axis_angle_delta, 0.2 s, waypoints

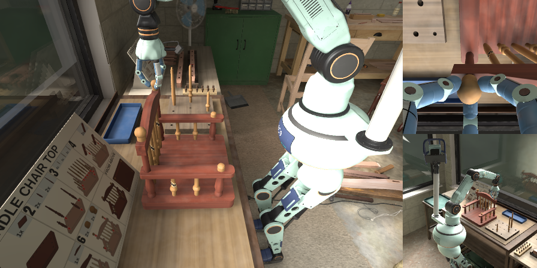R 573 -27 296, 0 0 -100, 50 87 0, 22, tips 0 -20 146, 16 10 146, -16 10 146. Base. Camera 439 707 633, -3 -79 -61, -100 3 1

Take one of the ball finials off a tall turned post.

position: 0.0 0.0 0.6; gripper: 2.0; thumb: 0.0 2.8 -1.7; index: -3.6 -2.2 -3.0; middle: 3.6 -2.1 -3.0
base: 0.0 0.0 0.0
